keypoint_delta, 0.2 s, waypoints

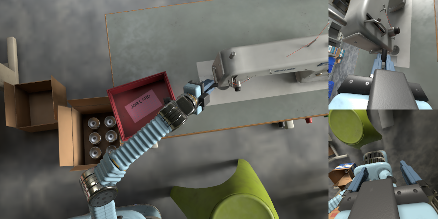R 207 1011 -601, 0 100 0, 14 0 -99, 94. L 152 1041 273, 58 58 57, 10 64 -76, 14. Camera 1962, 0 98 18, 100 0 0

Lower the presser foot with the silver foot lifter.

R500500500500500500500500500 L500507500499497504500503497
